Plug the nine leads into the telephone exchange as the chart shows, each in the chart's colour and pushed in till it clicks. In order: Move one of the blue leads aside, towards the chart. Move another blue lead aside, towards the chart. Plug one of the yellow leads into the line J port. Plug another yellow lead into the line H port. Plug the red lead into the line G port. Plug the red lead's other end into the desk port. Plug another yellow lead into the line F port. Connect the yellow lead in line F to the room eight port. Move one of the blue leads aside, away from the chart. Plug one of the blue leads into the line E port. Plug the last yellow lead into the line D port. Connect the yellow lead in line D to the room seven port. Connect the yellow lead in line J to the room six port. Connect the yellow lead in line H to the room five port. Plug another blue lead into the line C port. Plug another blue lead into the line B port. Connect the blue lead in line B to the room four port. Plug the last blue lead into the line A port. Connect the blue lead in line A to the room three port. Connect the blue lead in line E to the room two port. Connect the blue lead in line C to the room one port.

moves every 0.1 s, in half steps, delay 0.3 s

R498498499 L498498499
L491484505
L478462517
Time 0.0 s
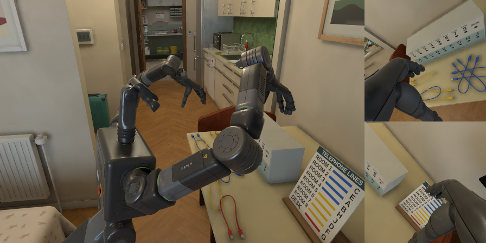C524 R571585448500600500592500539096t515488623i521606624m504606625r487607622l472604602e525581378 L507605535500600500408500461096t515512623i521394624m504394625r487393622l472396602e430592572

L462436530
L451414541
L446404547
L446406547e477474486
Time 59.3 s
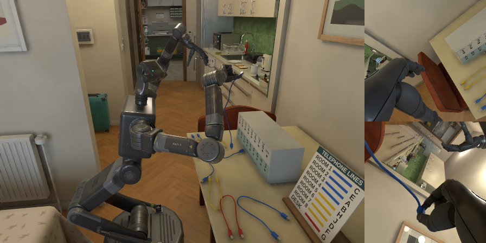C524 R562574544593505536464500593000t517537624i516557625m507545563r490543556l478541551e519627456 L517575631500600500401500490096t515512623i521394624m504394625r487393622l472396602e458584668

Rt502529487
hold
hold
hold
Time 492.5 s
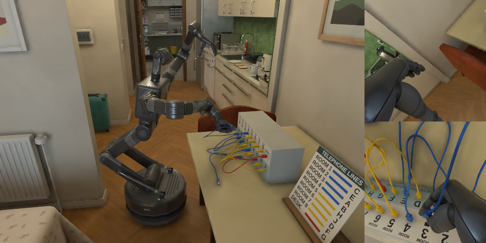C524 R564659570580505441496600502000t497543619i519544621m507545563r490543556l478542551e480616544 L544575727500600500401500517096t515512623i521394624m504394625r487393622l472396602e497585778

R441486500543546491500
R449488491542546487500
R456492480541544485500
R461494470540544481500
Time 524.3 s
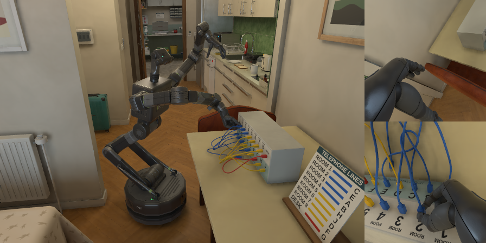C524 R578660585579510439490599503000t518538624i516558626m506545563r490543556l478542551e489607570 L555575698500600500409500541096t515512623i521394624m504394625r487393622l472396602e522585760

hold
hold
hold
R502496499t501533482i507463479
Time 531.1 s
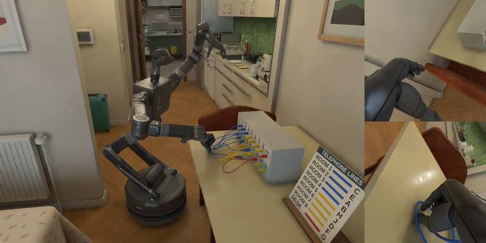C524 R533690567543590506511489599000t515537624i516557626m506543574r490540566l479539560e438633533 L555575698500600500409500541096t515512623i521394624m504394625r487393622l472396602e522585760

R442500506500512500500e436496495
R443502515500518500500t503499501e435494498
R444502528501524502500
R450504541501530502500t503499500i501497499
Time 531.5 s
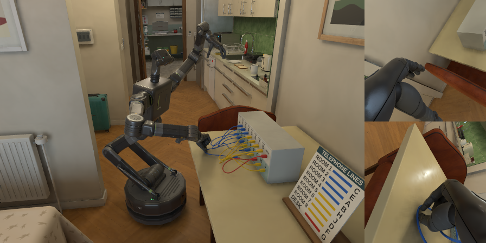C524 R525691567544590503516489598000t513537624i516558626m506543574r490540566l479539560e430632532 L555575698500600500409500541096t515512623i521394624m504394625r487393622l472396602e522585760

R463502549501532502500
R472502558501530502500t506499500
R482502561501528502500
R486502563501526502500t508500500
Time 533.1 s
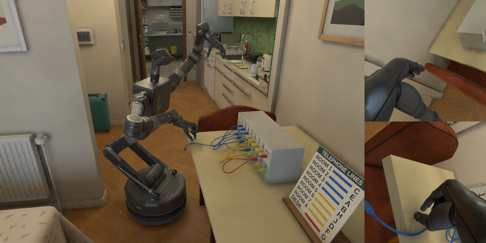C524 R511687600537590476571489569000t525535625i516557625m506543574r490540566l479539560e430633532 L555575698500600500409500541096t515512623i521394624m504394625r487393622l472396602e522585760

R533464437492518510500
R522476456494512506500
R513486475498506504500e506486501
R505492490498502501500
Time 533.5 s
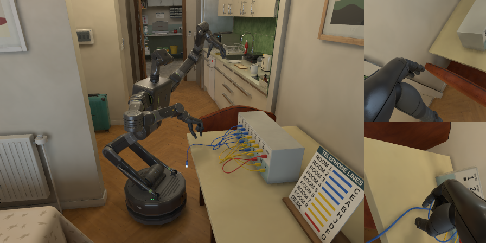C524 R518676586527591468581497559013t516527625i515566625m506543574r490540566l479539560e430626532 L555575698500600500409500541096t515512623i521394624m504394625r487393622l472396602e522585760

hold
hold
hold
hold
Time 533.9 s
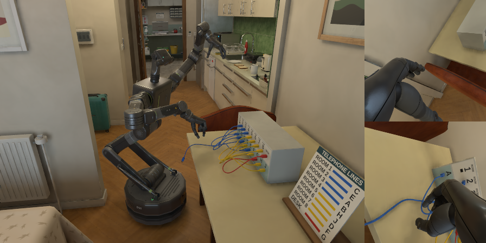C524 R520674581524591465583500556014t515526625i515566625m506543574r490540566l479539560e431623532 L555575698500600500409500541096t515512623i521394624m504394625r487393622l472396602e522585759

hold
R497500499
hold
hold
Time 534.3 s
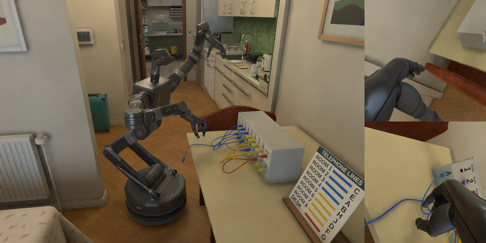C524 R520674581524591465583500556014t515526625i515566625m506543574r490540566l479539560e431623532 L555575698500600500409500541096t515512623i521394624m504394625r487393622l472396602e522585759

hold
hold
hold
hold
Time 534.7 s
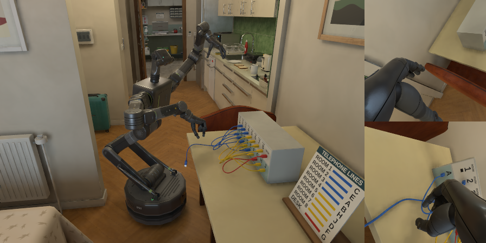C524 R520674581524591465583500556014t515526625i515566625m506543574r490540566l479539560e431623532 L555575698500600500409500541096t515512623i521394624m504394625r487393622l472396602e522585759

hold
hold
hold
hold
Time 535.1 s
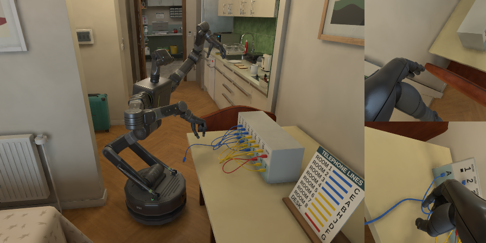C524 R520674581524591465583500556014t515526625i515566625m506543574r490540566l479539560e431623532 L555575698500600500409500541096t515512623i521394624m504394625r487393622l472396602e522585759

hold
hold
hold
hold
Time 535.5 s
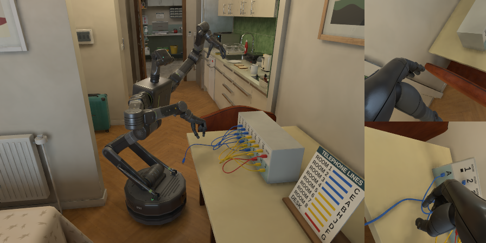C524 R520674581524591465583500556014t515526625i515566625m506543574r490540566l479539560e431623532 L555575698500600500409500541096t515512623i521394624m504394625r487393622l472396602e522585759

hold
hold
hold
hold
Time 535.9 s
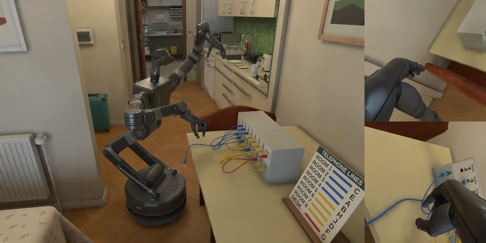C524 R520674581524591465583500556014t515526625i515566625m506543574r490540566l479539560e431623532 L555575698500600500409500541096t515512623i521394624m504394625r487393622l472396602e522585759

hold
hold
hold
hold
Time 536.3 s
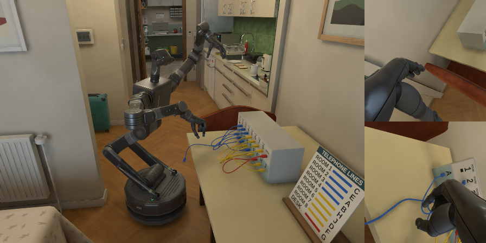C524 R520674581524591465583500556014t515526625i515566625m506543574r490540566l479539560e431623532 L555575698500600500409500541096t515512623i521394624m504394625r487393622l472396602e522585759

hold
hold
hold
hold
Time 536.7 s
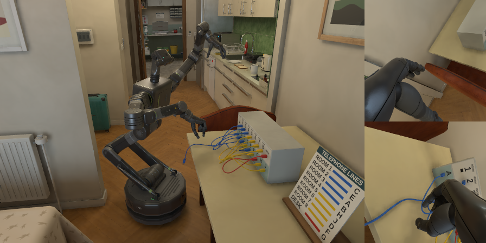C524 R520674581524591465583500556014t515526625i515566625m506543574r490540566l479539560e431623532 L555575698500600500409500541096t515512623i521394624m504394625r487393622l472396602e522585759

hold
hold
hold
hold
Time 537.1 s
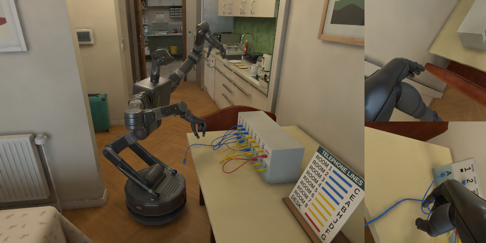C524 R520674581524591465583500556014t515526625i515566625m506543574r490540566l479539560e431623532 L555575698500600500409500541096t515512623i521394624m504394625r487393622l472396602e522585759

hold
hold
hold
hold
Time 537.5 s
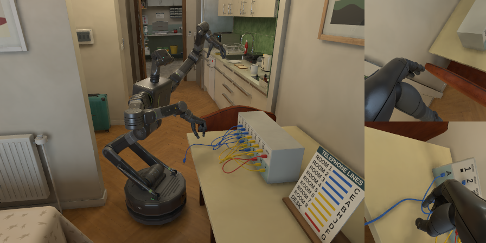C524 R520674581524591465583500556014t515526625i515566625m506543574r490540566l479539560e431623532 L555575698500600500409500541096t515512623i521394624m504394625r487393622l472396602e522585759

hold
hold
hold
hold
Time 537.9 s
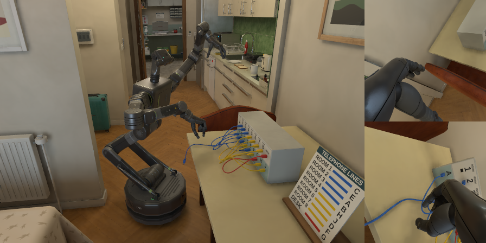C524 R520674581524591465583500556014t515526625i515566625m506543574r490540566l479539560e431623532 L555575698500600500409500541096t515512623i521394624m504394625r487393622l472396602e522585759

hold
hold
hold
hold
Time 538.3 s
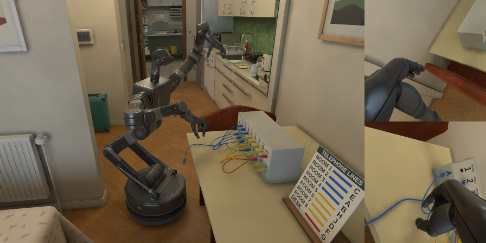C524 R520674581524591465583500556014t515526625i515566625m506543574r490540566l479539560e431623532 L555575698500600500409500541096t515512623i521394624m504394625r487393622l472396602e522585759

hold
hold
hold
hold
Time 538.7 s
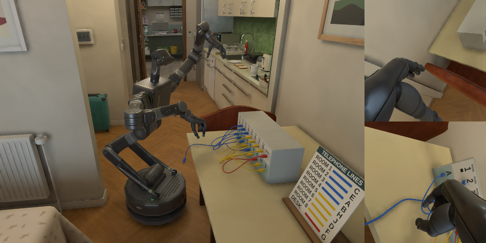C524 R520674581524591465583500556014t515526625i515566625m506543574r490540566l479539560e431623532 L555575698500600500409500541096t515512623i521394624m504394625r487393622l472396602e522585759

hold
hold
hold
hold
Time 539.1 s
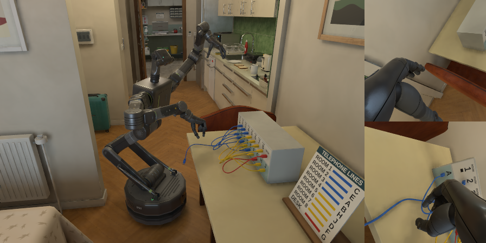C524 R520674581524591465583500556014t515526625i515566625m506543574r490540566l479539560e431623532 L555575698500600500409500541096t515512623i521394624m504394625r487393622l472396602e522585759

B499501499
B494508495
B486519487
B478532479
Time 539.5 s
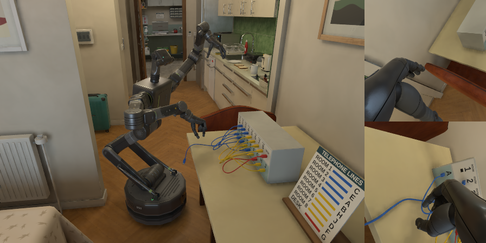C524 R520674581524591465583500556014t515526625i515566625m506543574r490540566l479539560e431623532 L555575698500600500409500541096t515512623i521394624m504394625r487393622l472396602e522585760

B472541473
B468546470
B469545470
B472540473
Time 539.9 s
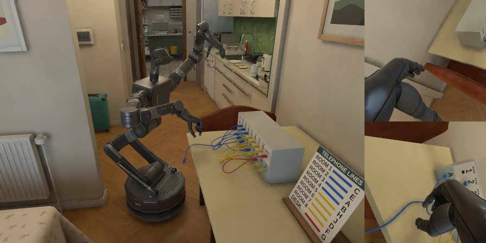C524 R512674591522591464586500551014t515526625i515566625m506543574r490540566l479539560e420623547 L553575706500600500411500546096t515512623i521394624m504394625r487393622l472396602e524585770

B478531479
B486520487
B495508495
hold
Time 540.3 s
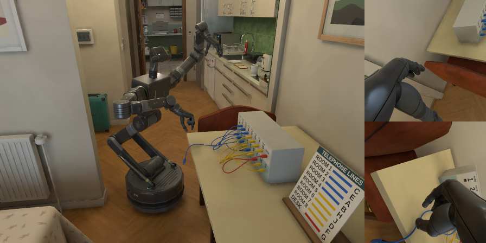C524 R502674606519590462590500544014t515526625i515566625m506543574r490540566l479539560e409623566 L552575717500600500415500552096t515512623i521394624m504394625r487393622l472396602e527585780

hold
hold
hold
hold
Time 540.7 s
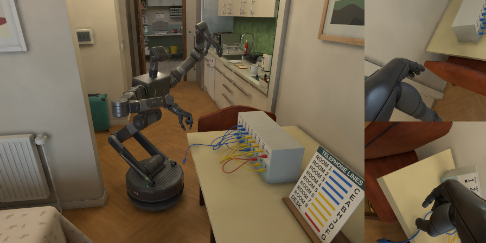C524 R501674607518591462590500543014t515526625i515566625m506543574r490540566l479539560e405624573 L552575717500600500416500554096t515512623i521394624m504394625r487393622l472396602e529585784

hold
hold
hold
hold
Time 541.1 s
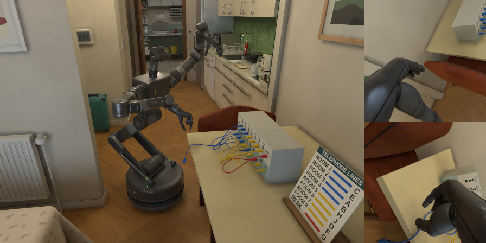C524 R501674608518590462590500543014t515526625i515566625m506543574r490540566l479539560e405623572 L553575719500600500416500554096t515512623i521394624m504394625r487393622l472396602e529585784

hold
hold
R497500487505510496500t500498500i500502500
R495502473511524491500
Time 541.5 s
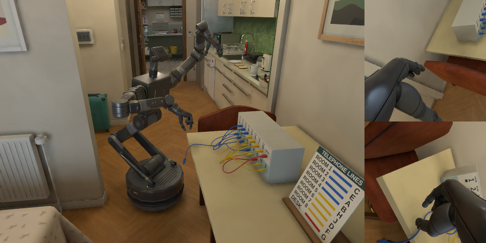C524 R501674608518591462590500543014t515526625i515566625m506543574r490540566l479539560e405623573 L553575718500600500416500554096t515512623i521394624m504394625r487393622l472396602e529585784

R495504457517536486500i500502500
R494506447520544483500
R493508443521548485500
R490508443523548483500
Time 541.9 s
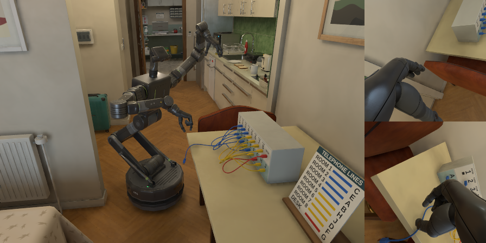C524 R500675604518592464595494532016t515525625i515568625m506543574r490540566l479539560e403625573 L553575718500600500416500554096t515512623i521394624m504394625r487393622l472396602e529585784

R492508444521548482500
R492508444520548483500
R490512451521548482500
R487514461521548482500
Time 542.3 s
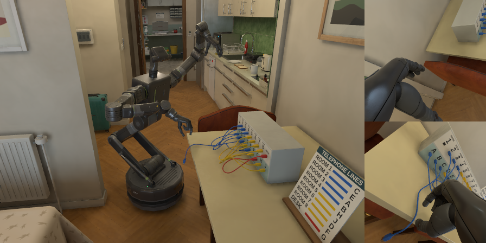C524 R499677590519595475597478491016t515525625i515569625m506543574r490540566l479539560e394630574 L553575718500600500416500554096t515512623i521394624m504394625r487393622l472396602e529585784

R480524477521548482500
R476532494521548485500e500508500
R474536504523548483500
R474536506521548482500
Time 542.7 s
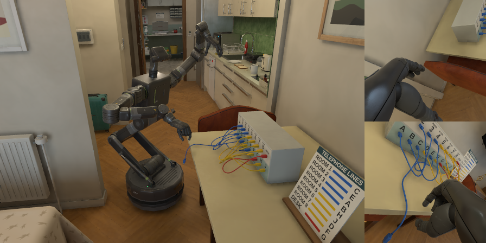C524 R497680582523596481586471457016t515525625i515569625m506543574r490540566l479539560e391632575 L552575718500600500416500554096t515512623i521394624m504394625r487393622l472396602e529585784

R471540506521548482500
R473538505523548483500
R473538505523550483500
R473540505523550483500
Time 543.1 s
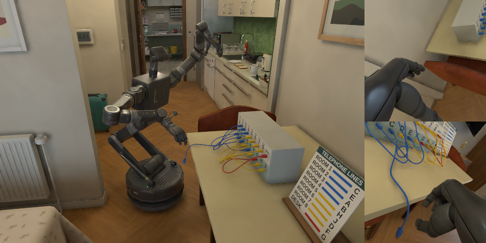C524 R492689583530595488561471426016t515525625i515569625m506543574r490540566l479539560e391635575 L553575718500600500416500554096t515512623i521394624m504394625r487393622l472396602e529585784

R475544505523548483500
R481548506523548483500e530524498
R488554505521546485500e536528499
R494560502520544486500e537532500
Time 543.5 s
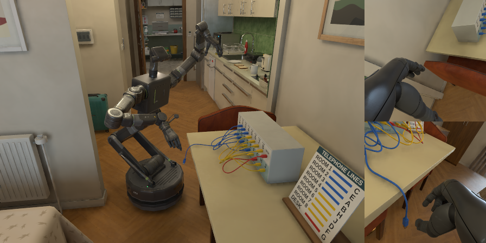C524 R486698583538592491527480406016t515525625i515569625m506543574r490540566l479539560e393640574 L552575718500600500416500554096t515512623i521394624m504394625r487393622l472396602e529585784

R497548500515534487500
R498530501509522492500
R498512501505510496500
R498504501
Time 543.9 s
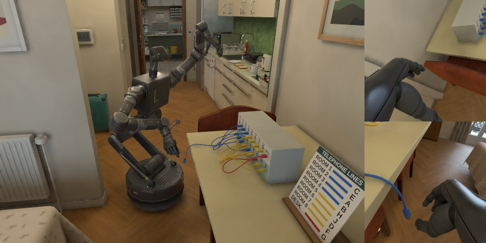C524 R484710584545589491493494400016t515525625i515569625m506543574r490540566l479539560e400646574 L553575718500600500416500554096t515512623i521394624m504394625r487393622l472396602e529585784

hold
hold
R507504499503504503500t500501500
R517510498505508503500i499499500
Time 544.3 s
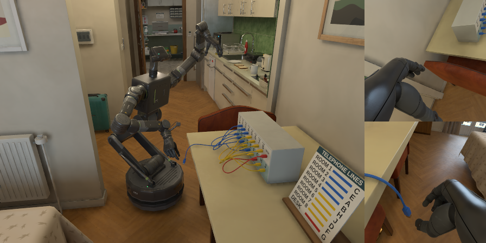C524 R484713584547588491486497401016t515525625i515569625m506543574r490540566l479539560e402649575 L553575718500600500416500554096t515512623i521394624m504394625r487393622l472396602e529585784

R526512499507510505500
R528512499507508505500i500499500
R527510498504506502500
R523508496t500502500i500498500
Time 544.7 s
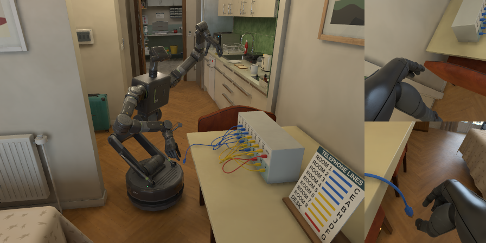C524 R487714584545589491482499402016t515525625i515568625m506543574r490540566l479539560e405650575 L552575718500600500416500554096t515512623i521394624m504394625r487393622l472396602e529585784

R516504497t500506499i500496499l500500499
R510500499t500502500i500499500l501500500
Rt501506499i501495499l500500499
R500498500t501510497i501490498m500500497r500500497l500500498
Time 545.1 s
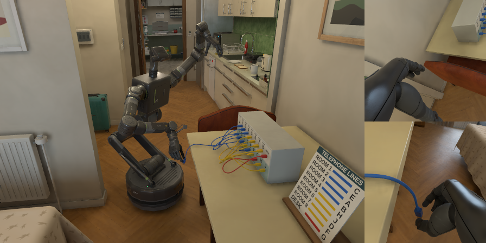C524 R492717583544590492478501402014t515527625i515567625m506543574r490540566l479539560e411652575 L553575718500600500416500554096t515512623i521394624m504394625r487393622l472396602e529585784

Rt500501500i499500500m500500501r500499500l500500501
Rt499501501i499500501m500500501r500500501l500500501
Rt500499500i500500501r500500501
Rt501513496i502487496m500500498r500501498l500501498
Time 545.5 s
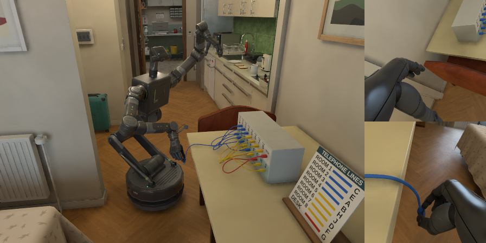C524 R493717583544590492478501402002t516535623i516560624m506543572r490540565l479539558e412653575 L553575718500600500416500554096t515512623i521394624m504394625r487393622l472396602e529585784

Rt500501500i500499500m500501500r500500501l501500500
Ri499500500r500500501
Rt501508497i502491497m500500499r500500499l500500499
Rt502519492i503480492m500500497r500500497l500500497
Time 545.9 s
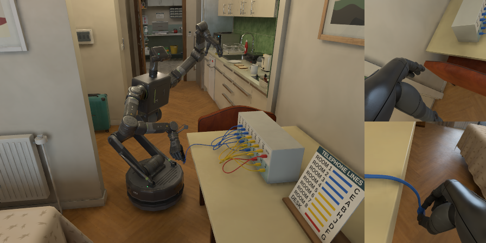C524 R493717583544590492478501402000t515536623i516559624m506543573r490540565l478539559e412653575 L553575718500600500416500554096t515512623i521394624m504394625r487393622l472396602e529585784

Rt503524490i505477490
Rt502522491i504478490m500500497r500500497l501501497
Rm500500497r500500497
Rm500500497l501501498
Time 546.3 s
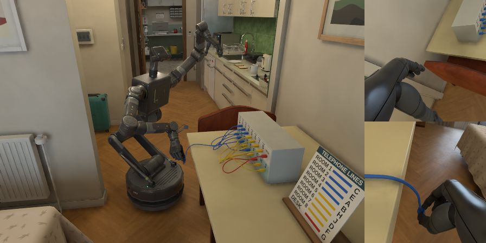C524 R493717583544590492478501402000t515537623i516558624m506544572r490540564l479539557e412653575 L553575718500600500416500554096t515512623i521394624m504394625r487393622l472396602e529585784

Rm500500497r500500497l500500498
hold
Rt505521491m500500497r500501497l500500498
R500496500498498501500t506522491i501477489m500500497l500501498
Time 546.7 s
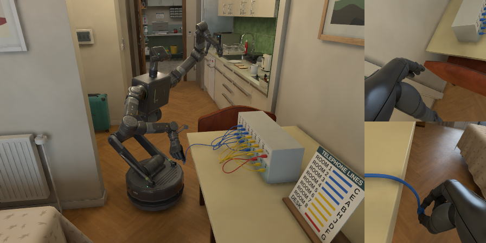C524 R493717583544590492478501402000t513537623i519558624m506544568r490540560l479540554e412653575 L553575718500600500416500554096t515512623i521394624m504394625r487393622l472396602e529585784

R497484497494490508500t507523490i502476488m500500497
R498470494487480516500t507524490i502475488m500501498r499501499l500501499
R498454489481470524500l500501499e499466490
R498444486477462528500t506525489m500501499r500501499e497458490
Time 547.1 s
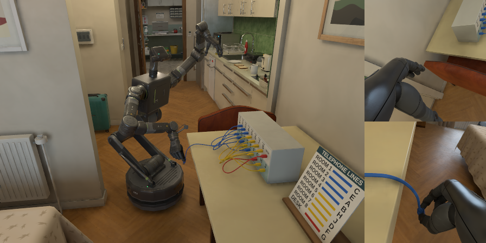C524 R493716582542590491482499402000t514537623i519558624m506544564r490541557l479541552e412652575 L553575718500600500416500554096t515512623i521394624m504394625r487393622l472396602e529585784

R498440486474458531500i505476489r500501499e492460491
R500442487474458531500e492464494
R502446487472458532500e493466495
R505450490474458531500
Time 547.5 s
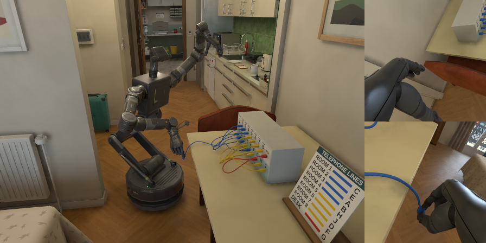C524 R493707580528595486505484401000t516537623i516558624m506545563r490542556l478542551e412646574 L553575718500600500416500554096t515512623i521394624m504394625r487393622l472396602e529585784

R505452490475458532500
R506454492473458533500
R509454492472458532500
R509454492474458531500
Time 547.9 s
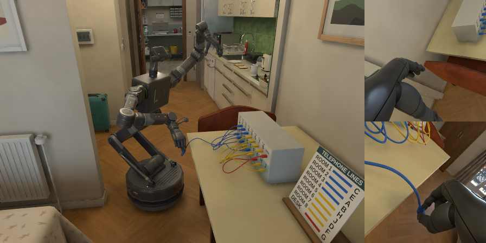C524 R493695576510595472545470416000t517537623i516558624m506545562r490542556l478542551e410637572 L553575718500600500416500554096t515512623i521394624m504394625r487393622l472396602e529585784

R512456495474458531500e496468498
R516460497474458531500
R524464500475458532500t502524489i505475488r500501500
R529466504473458533500
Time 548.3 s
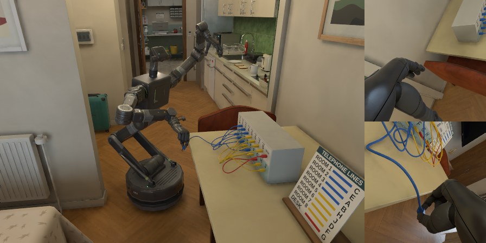C524 R495686574500590457572470437000t517537623i516558624m506545562r490542556l478542551e409633572 L553575718500600500416500554096t515512623i521394624m504394625r487393622l472396602e529585784

R534468505472458532500
R535468507474458531500
R536458511479458531500e522462505
R539442514482458531500
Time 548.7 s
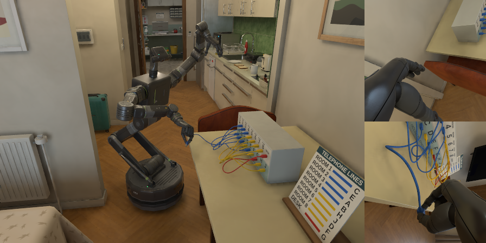C524 R500679574496579439593481469000t516537623i516558624m506545562r490543556l478542551e411628572 L553575718500600500416500554096t515512623i521394624m504394625r487393622l472396602e529585784

R543426519485458531500
R544422523489460533500
R543430529490460535500
R540450531492458536500
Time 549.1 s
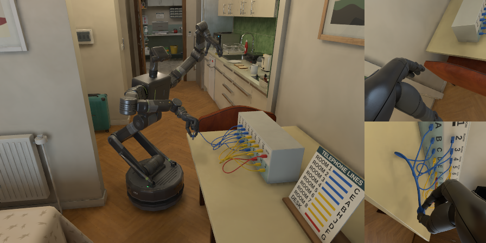C524 R509668575500568427600501501000t516537623i516558624m506545562r490543556l478542551e416620573 L553575718500600500416500554096t515512623i521394624m504394625r487393622l472396602e529585784

R539470533490456538500
R536482533487456537500e547464521
R533492532483456536500
R531496534480456535500
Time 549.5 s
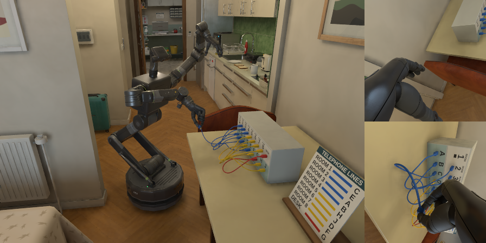C524 R519655581506563423591528529000t516537623i516558624m506545562r490543556l478542551e424610576 L553575718500600500416500554096t515512623i521394624m504394625r487393622l472396602e529585784

R530500532477456535500
R529500531475456532500
R529500528472458529500
R531500524471458528500
